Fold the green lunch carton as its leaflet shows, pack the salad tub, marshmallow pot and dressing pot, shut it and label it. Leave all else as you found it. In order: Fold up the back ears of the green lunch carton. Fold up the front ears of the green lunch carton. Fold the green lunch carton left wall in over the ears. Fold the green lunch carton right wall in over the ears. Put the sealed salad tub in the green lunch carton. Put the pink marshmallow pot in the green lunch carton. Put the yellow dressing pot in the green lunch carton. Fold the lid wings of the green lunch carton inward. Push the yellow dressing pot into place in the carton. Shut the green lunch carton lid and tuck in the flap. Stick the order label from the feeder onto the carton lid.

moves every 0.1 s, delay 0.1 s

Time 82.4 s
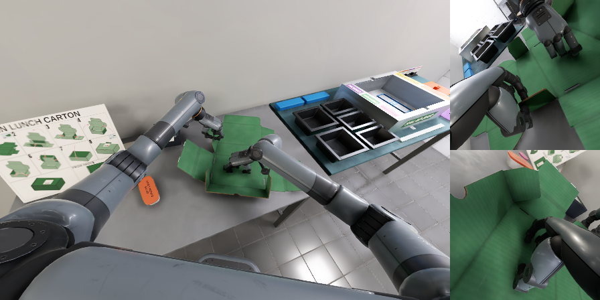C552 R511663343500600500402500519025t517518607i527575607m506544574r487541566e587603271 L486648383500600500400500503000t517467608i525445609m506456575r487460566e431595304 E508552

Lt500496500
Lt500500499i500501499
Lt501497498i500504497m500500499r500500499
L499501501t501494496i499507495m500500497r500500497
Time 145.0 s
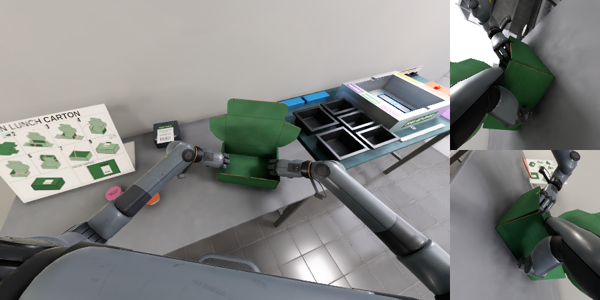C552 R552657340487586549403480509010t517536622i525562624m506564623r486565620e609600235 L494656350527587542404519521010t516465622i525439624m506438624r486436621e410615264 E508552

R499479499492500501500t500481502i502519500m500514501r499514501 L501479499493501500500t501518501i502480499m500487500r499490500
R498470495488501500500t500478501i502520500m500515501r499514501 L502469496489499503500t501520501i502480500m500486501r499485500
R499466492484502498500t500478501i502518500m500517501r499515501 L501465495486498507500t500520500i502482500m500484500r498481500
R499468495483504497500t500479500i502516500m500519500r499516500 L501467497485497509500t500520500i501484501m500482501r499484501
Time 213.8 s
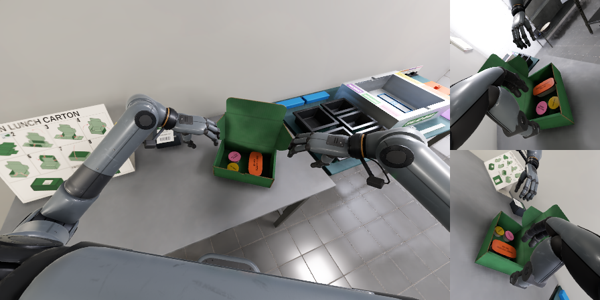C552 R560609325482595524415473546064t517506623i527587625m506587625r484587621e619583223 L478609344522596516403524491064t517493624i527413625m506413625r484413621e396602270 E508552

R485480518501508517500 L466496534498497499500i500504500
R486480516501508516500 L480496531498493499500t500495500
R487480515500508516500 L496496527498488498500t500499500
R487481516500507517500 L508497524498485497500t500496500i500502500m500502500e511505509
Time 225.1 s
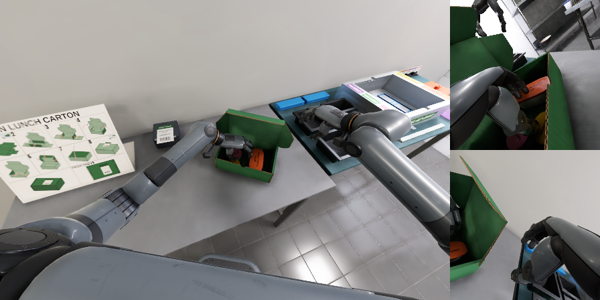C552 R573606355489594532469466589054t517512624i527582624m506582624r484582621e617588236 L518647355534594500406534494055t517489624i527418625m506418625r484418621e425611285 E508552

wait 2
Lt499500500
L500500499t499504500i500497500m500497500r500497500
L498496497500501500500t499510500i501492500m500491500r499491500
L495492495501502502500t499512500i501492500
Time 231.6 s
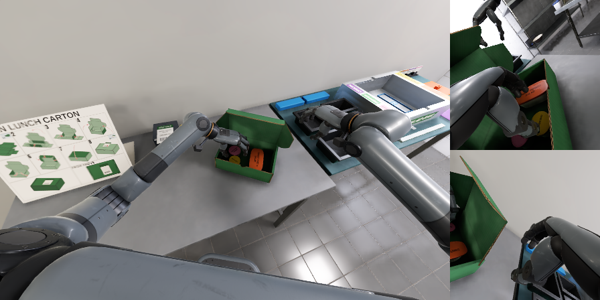C552 R573606355489594532469466589054t517512624i527582624m506582624r484582621e617588236 L510637352530596500404530499062t516493624i527414625m506414625r484414621e419609284 E508552

L465479499500496498500
L458482502500497500500
L455486505500496502500
L455487507500495503500
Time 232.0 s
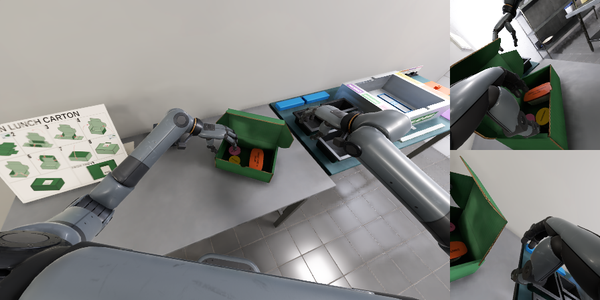C552 R573606355489594532469466589054t517512624i527582624m506582624r484582621e617588236 L496628352534594501406534492062t516493624i527414625m506414625r484414621e410608278 E508552

L457487509500495503500
L461485513500495503500
L475480524500494502500
L490475534500492500500
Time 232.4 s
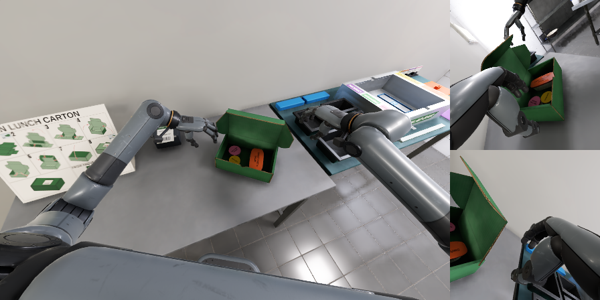C552 R573606355489594532469466589054t517512624i527582624m506582624r484582621e617588236 L477622356530595504406530484062t516493624i527414625m506414625r484414621e401604275 E508552

L498474539500491500500
L502476539500490500500
L508481536501486499500
L514487533502483499500
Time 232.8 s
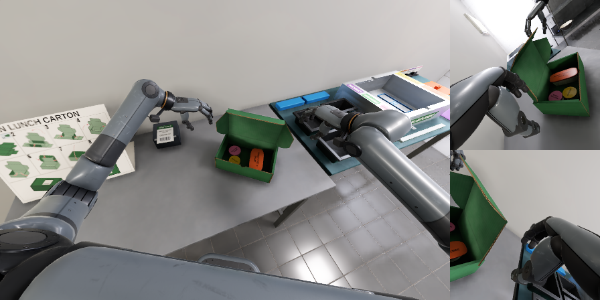C552 R573607355489594532469466589054t517512624i527582624m506582624r484582621e617588236 L475611372529595508409530472062t516493624i527414625m506414625r484414621e404598286 E508552

L517490532502483498500
L517490531502484498500
L511494519501490499500
hold
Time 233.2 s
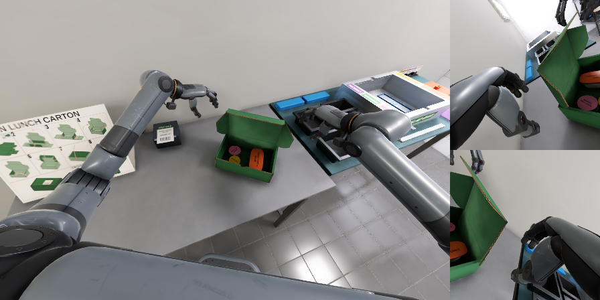C552 R573606355489594532469466589054t517512624i527582624m506582624r484582621e617588236 L481606387528594516419533451062t516493624i527414625m506414625r484414621e411597293 E508552

L501500499501499500500
hold
hold
hold
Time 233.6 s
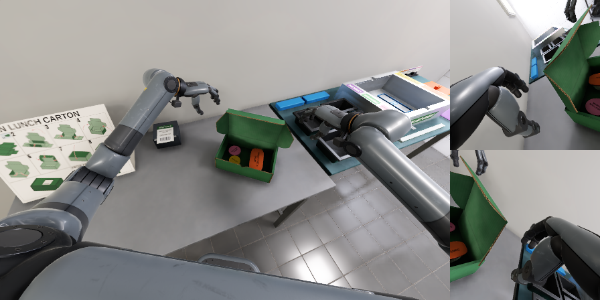C552 R574606355489594532469466589054t517512624i527582624m506582624r484582621e617588236 L482605388528594518421533449062t516493624i527414625m506414625r484414621e412597293 E508552

hold
L500501500
hold
hold
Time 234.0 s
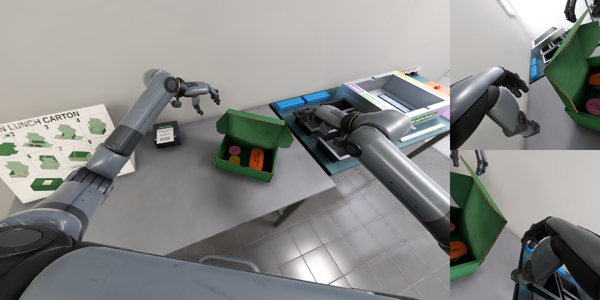C552 R573606355489594532469466589054t517512624i527582624m506582624r484582621e617588236 L482605388528594518421533449062t516493624i527414625m506414625r484414621e411597293 E508552

hold
R484504507499500500500 L518504496t500497500i500502500m500503500r500502500
R467508513498500499500 L534508491499500501500t500496500i500504500m500504500r500503500
R463508514 L537508489
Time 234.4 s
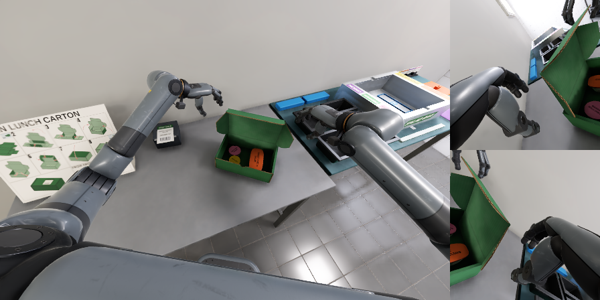C552 R569608357489594531469467589054t517512624i527582624m506582624r484582621e616589238 L488607387528594518421533449060t517492624i527415625m506415625r484415621e413598294 E508552

R467506511 L532506488t500496500i500501500m500501500
R472504505 L525503486t500499500i500501500m500501500
R476501499502500501500 L518501486501500499500t500497500i500501500m500502500
R478500497 L516501486t500501500m500501500
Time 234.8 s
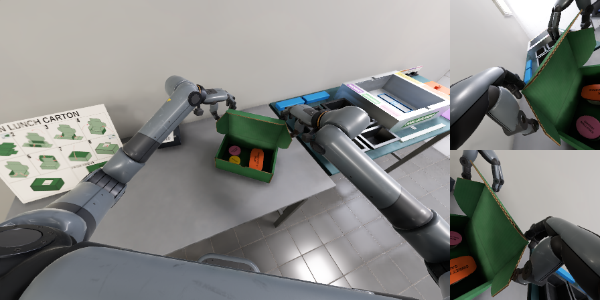C552 R555610361490595530469468589054t517511624i527582624m506582624r484582621e609595247 L500609381527595517421532448054t517488624i527417625m506418625r484417621e418601293 E508552

R480501497502499501500 L514502485501501498500t501500500
R485504491506497502500 L505505483503503494500
R491508482510495504500 L496508481506505490500
R493510478512493505500 L491510479507506489500
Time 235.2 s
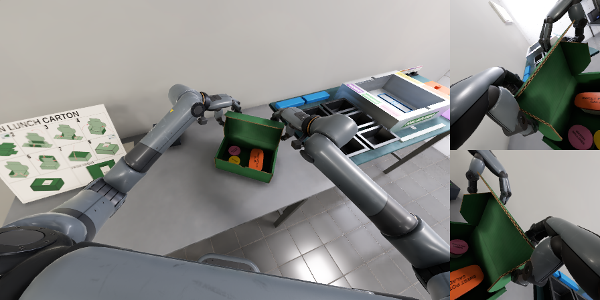C552 R548611358486592537467461586056t516510624i527582624m506582624r484582621e606600246 L504611374534592520421539452054t516489624i527418625m506418625r484417621e417605289 E508552

R494512478512492505500t502503499 L491511480506507489500e488514471
R495515480511491506500 L493513482505509489500
R496516483510490506500i500499501 L493515484504510489500t502498500
R496517485509489506500 L493516486504511490500
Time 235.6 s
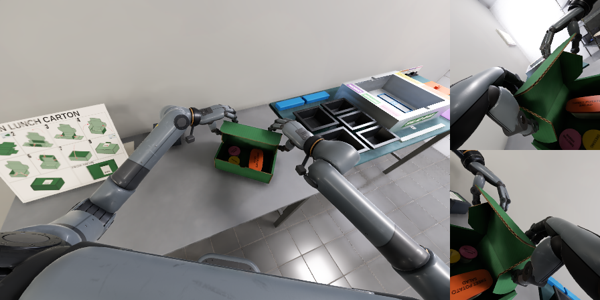C552 R545616350473583550461444573055t516511623i527583624m506582624r484582621e607603231 L501615366551583523424556466054t516489624i527418625m506418625r484417621e412610277 E508552

R496518485508488505500 L494517487503512490500
R496518487507487505500t501502501i500498500 L495517488502513491500
R498517490506488505500 L496516490502512493500
R501511495504492503500 L498510494501508495500
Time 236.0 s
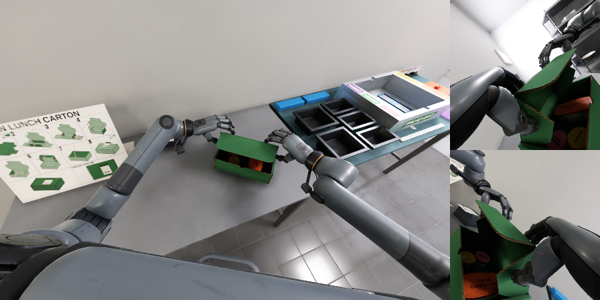C552 R543622344458574553454432558055t517511623i527583625m506582624r484582621e614593227 L499622361565574516428567482054t517489624i527418625m506418625r484417621e411612272 E508552

R501504498501497501500i500498500
Rt501502500
Li500500499
Ri500498499
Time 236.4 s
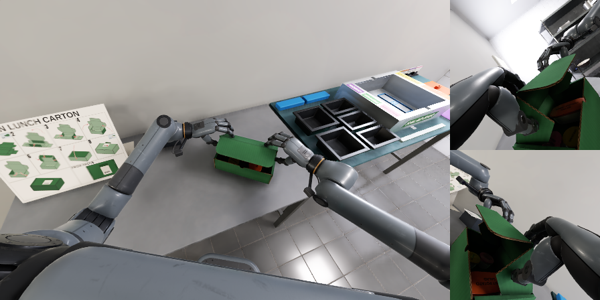C552 R543624343454572553453430554054t517511624i527582625m506582624r484582621e618587229 L498623360568572513430570486054t517489624i527418625m506418625r484417621e412613272 E508552

hold
R500498500497501498500t501496500i500504499m500506500r499506500 L500498500499499504500t501504500i500495500m500495499r500496500
R499495499492502494500t501489500i501511500m500511500r499511500 L500495499497498510500t500511500i501490501m500489500r499490500
R498492498488503491500t501483500i502518500m500515500r499514500 L499492498496498515500t500518500i501484501m500484500r499485500
R499491498486504489500t501483499i502516499r499511500 L499490499496497517500t500518499i501489500m500488500
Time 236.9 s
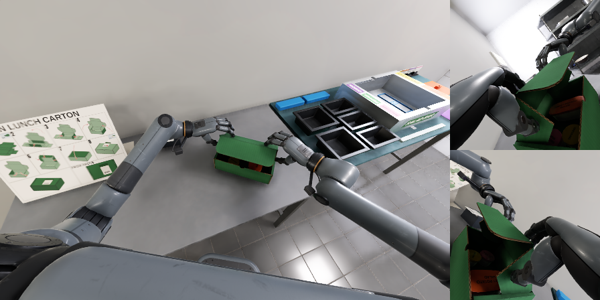C552 R543624342458577549451436559063t517508624i527586624m506587624r484587621e618586229 L498623359563577512425564484062t517492624i527413625m506414625r484413622e410611273 E508552

R499491499486504489500t499492499i501512498m500506500 L499491499495497517500t500510499i501493499
R499491499486503490500t499499500i500504499 L500491499495497517500t500501500
R500491499486503490500i500498501 L500492499496497517500t500496501i500499500
R500491499486503489500i499495501 L499492499496498517500i500501501
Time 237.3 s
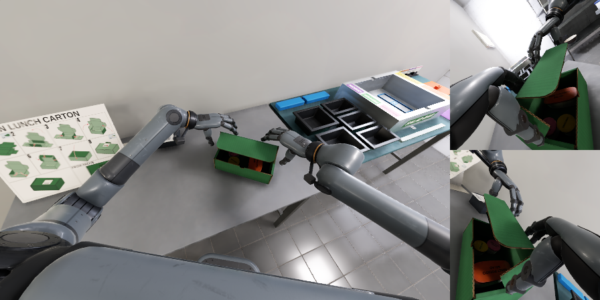C552 R543620341474591533446458573090t517494623i529603623m506598624r483598621e619583234 L497619359540591509412541476090t517508623i528401624m506402625r483402622e405604280 E508552

R499492499486504489500t500501500 L499492498495498517500
R498492499486504490500i500496501 L500492499495497517500t500499500i500503501
R498493498486504490500i500497501 L500492499495496516500
R498493497487506491500i500497501 L500493497496494515500i500504500
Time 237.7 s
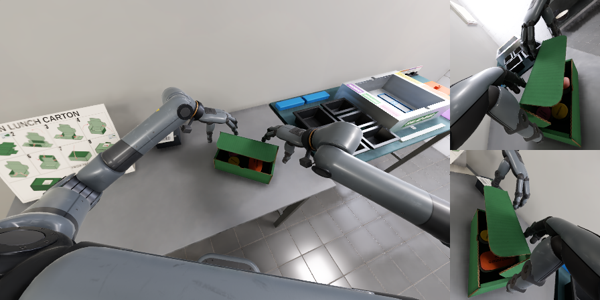C552 R543617340490599513445484582087t517495624i528600624m506598624r483598621e620578245 L496616358515599504406516470087t517505624i528400625m506402625r483402622e406597289 E508552

R497494497488510493500i500496501 L500494495496491513500
R496495496489513495500 L501495494495488511500
R495496496491514496500i500497501 L502496494495486509500
R494498498492514496500i500497501 L504497495496485508500
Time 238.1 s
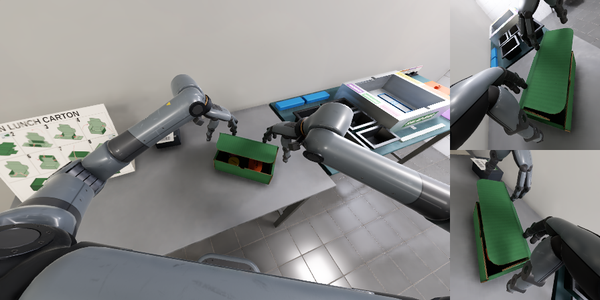C552 R542615338501600495457505590086t517495623i528598625m506598624r483598621e617577256 L495614356495600497410494457085t517504624i528403625m506402625r483402622e408592295 E508552

R492500500493515497500 L507500495497485506500
R490504503495517498500 L510503496497484504500i500499500
R488506506497517499500i500499500 L512506497498483503500
R488507507497517500500 L514506498498482503500
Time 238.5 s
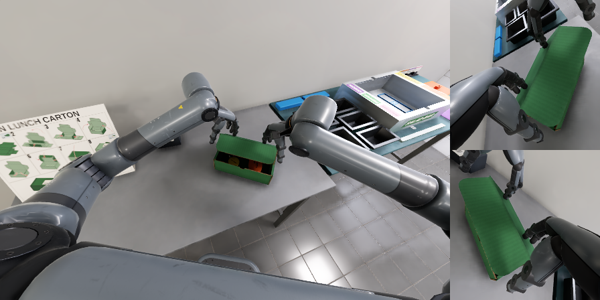C552 R539615338503599484480516597085t517495623i528596626m506598624r483598621e612579264 L498614354488599489424484438085t517505624i528404625m506402625r483402622e413592299 E508552

R490505505498514500500 L511504498499486502500
R495503502499507500500i500500499 L505502499500493501500
hold
Ri500501499 Lt500499500
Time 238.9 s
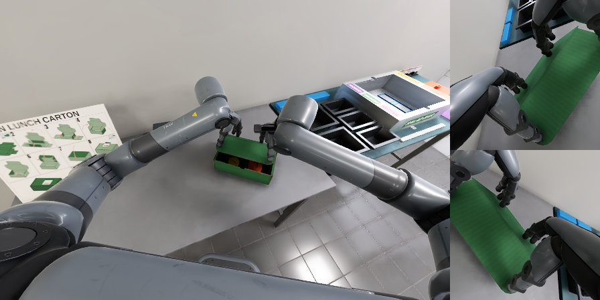C552 R535617340500598481500519598085t517495623i528596625m506598624r483598621e607582269 L502616353487598485438480424086t517505624i528403625m506402625r483402622e417593300 E508552

Ri500501500
R500501499502499500500t500506500i500499500m500495500r500496500 L500502499501500498500t500496500i500505500m500505500r500504499
R500504497507499500500t500511500m500489500r501490500 L499505497505500495500t500490500i499511500m500510500r501509499
R500506495511499500500t500512500m500488500r501489500 L498507495509499494500t500488500i499512500m500512500r501511500
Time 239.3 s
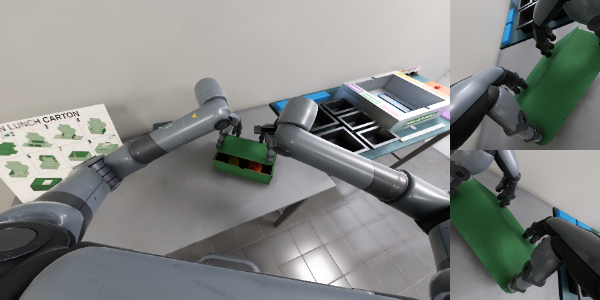C552 R535617339500599483499517599081t517498624i528596624m506596624r483596621e607583269 L502616353490599486438483424082t517504624i528405625m506404625r483404621e417594299 E508552

R499507494512499500500t500504500i500497500m500500501r500495500 L497507494510499493500t500488500i500498500m500510500r501511500
R499507495513500500500t500507500i499491501m500499500r500496500e507504484 L497508494510500492500t500495500m500505500r501506500
R500508496514500500500t500508500i499489501m500499500r500496500 L498509496511500491500t500499500m500503500r500504500
R500508497515500500500 L498510497512500490500t500498500i499506500m500501500r500502500
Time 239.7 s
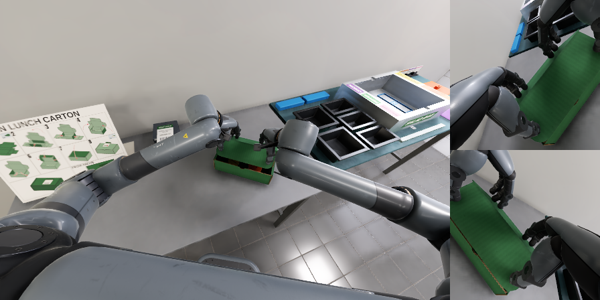C552 R535620338500600503498497600066t517507624i528591625m506590625r484587621e610585262 L502619351501600501437502422067t517494624i528406625m506415625r484416621e410598292 E508552

R500508497515500500500m500497500r500496500 L498509497512500490500t500494500i499509500r500502500
R501508497515499500500t500504500i500496500m500497500r500496500 L498508498512500491500
R501508497515499501500t500504500i500496500m500496500r500496500 L498508499512500491500t501493500i500505500m500502500r500503500
R501509498515500501500i500496500r500496500 L498509500512500491500t501494500i500504500m500503500r500503500
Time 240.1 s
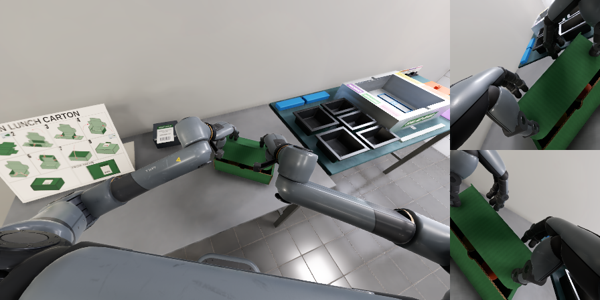C552 R535623338499597525498475597056t517513624i527585625m506585625r484582621e612589254 L501622351516597519440524424060t516491623i527413625m506416625r484418621e405604279 E508552

R501509499515500500500t500504500i500496500m500497500r500497500 L498509500512500491500t501494500i500504500m500504500r500504500
R502508500512500500500t500504500i500496500m500497500r500497500 L499509500511500492500t501494500i500504500m500504500r500503500
R502508502508500500500i500496499m500497499r500497500 L501509502507500495500t501494500i500504500r500503500
R501507504504500500500t500504499i500495499m500496499r500497500 L502507504503500497500t500495500i500504500m500503500r500503500
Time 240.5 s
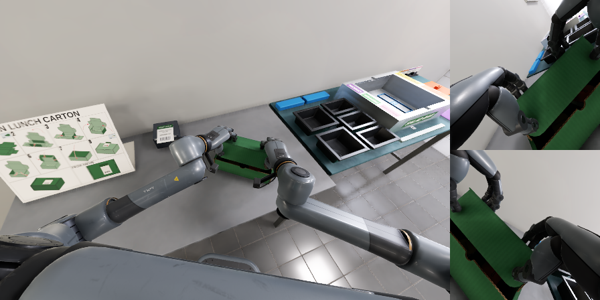C552 R535626338499590544498456590049t517516624i527581625m506582625r485578621e612593245 L501625351527590534444543430052t517487623i527417625m506420625r485422621e403609267 E508552

R501505504m500497500r500497500 L501505503t500497500r500503500
Rt500502500i500498500r500497500 Lt500498500i500502500
Rt500501500 Lt500499500
Ri500499500 Lt499500500i500501500r500501500
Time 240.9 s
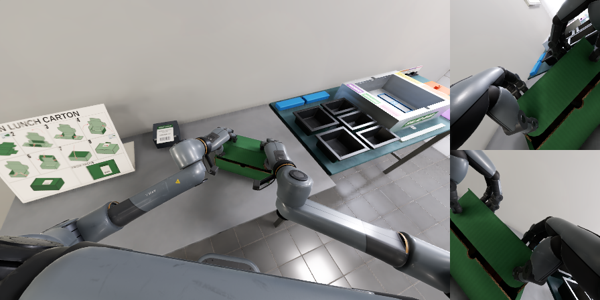C552 R536627339499589546498454589046t517516623i527579624m506578624r485575621e611594244 L501626352529589535445545430050t517486624i527418625m506421625r485425621e403610264 E508552

R501500502502501500500t500501500 L500501503502501499500t499500500m500501500
R502500503505502500500t500501500i500499500r500501500e499502498 L501501507505502497500t500499500i500501500m500501500r500499500
R502502502509502500500t500499500i500501500m500501500r500502500 L501502507507502494500t500499500i500499500m500499500
R502504499512501500500i500502500m500502500r500503500 L499504502509501492500t500499500i500499500m500499500
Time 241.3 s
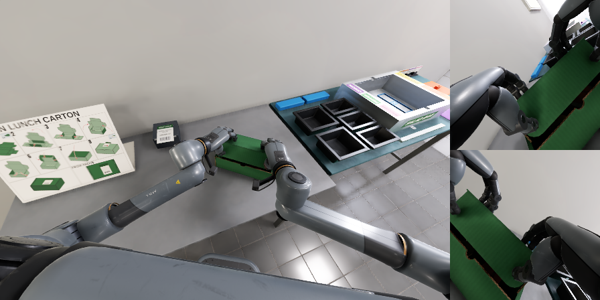C552 R536627339500586550500450586046t517516623i526579624m506578624r485574621e611595243 L502626353532586539445550434050t517487624i527418625m506422625r485425621e404611263 E508552

R500506497510500500500 L498506498508501494500t500499500
R500507497 L499507497t500500499
R499507498500500500500i500499500 L499507498500500500500t500501500i500501500
R499507499t499499500i500499500 L499507499t500500501
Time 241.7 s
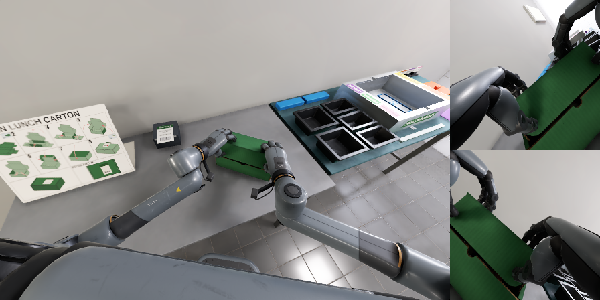C552 R536629339500580560500440580049t518515623i527581624m506580624r485577621e610598239 L501628353538581545448559439052t517487623i527417625m506420625r485424621e406614256 E508552

R499506498 L499507498t500499501m500501500
R499505498499500500500 L499506497499500501500t500499500
R499505498498500500500 L500506498
L500506499498500501500t500497499m500503499
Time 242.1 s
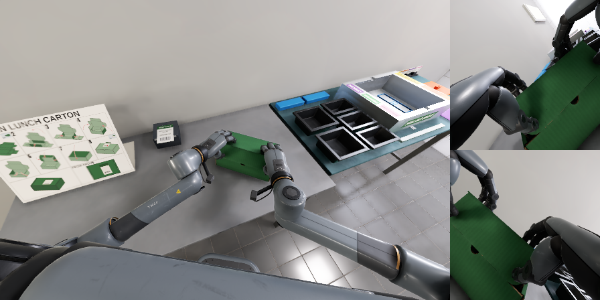C552 R536631338500581559501441581051t517514623i527583624m506581625r485577621e609598239 L501629352538581545448559438054t517487624i527415625m506418625r485423621e406615255 E508552

Ri500495500 Lt500493499i500505500m500504499
hold
Ri499494500
R499503501500499500500t500506500i500495500m500498500 L501505500500500500500
R499503502502500500500t500507500 L502504501502501498500
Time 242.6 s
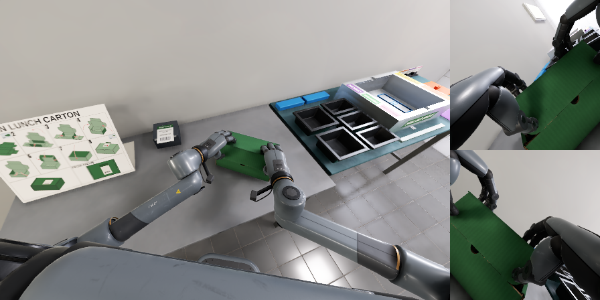C552 R536631338501581559501441581052t517514623i527584624m506581625r485577621e609599239 L501630352538581544448558438054t517486623i527414625m506417625r485422621e406614255 E508552

R499503503504501500500i500496500 L502503502504502497500t500495500
R499502504505501500500 L503503503504502496500
R499502504506500500500t502506499 L503502504504501496500r500502500
R500501504505500500500t502506499i500495500m500497499r500498500 L503502504504501496500
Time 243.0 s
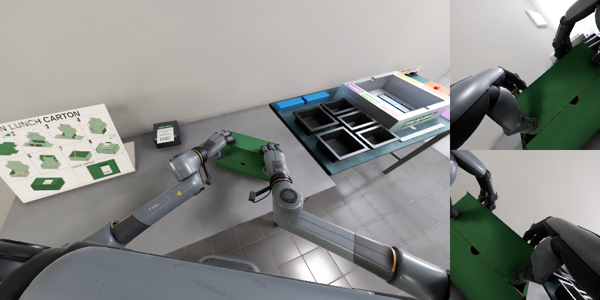C552 R536631339501577563502437577048t516516624i527582624m506580625r485577621e608600238 L501629353542577548450564442051t516486623i527416625m506419625r485423621e407616252 E508552

R500500503504500500500t501505500i500496500r500497500 L502500503504501497500t501494500i500504500m500503500
Rt500504500i500496500 L501500501r500501500
R500502500i500496500m500498500 L500501500m500503500
R500503499t500504500i500496500r500498500 L500503499t500495500i500504500m500503500r500501500
